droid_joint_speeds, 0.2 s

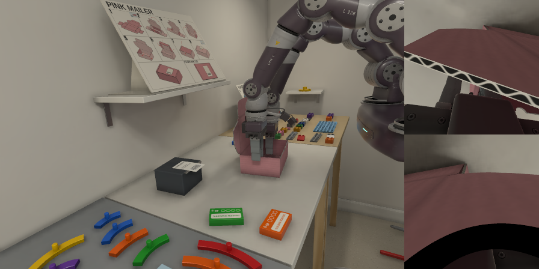R joints -11 34 30 92 0 22 14, 445 -112 823, 2 0 -100, -4 -100 0, 21. L joints -12 31 22 94 1 32 8, 455 102 881, 0 -1 -100, -4 -100 1, 30. Torso joints 687. Base. Camera 300 879 1181, 40 -88 -27, -92 -39 -8

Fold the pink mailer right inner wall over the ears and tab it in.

[0.02, -0.40, 0.37, 0.41, -0.20, -1.31, 0.15, 0.70, 0.00, 0.00, 0.00, 0.00, 0.00, 0.00, 0.00, 0.68, 0.000, 0.000, 0.000, 0.00]
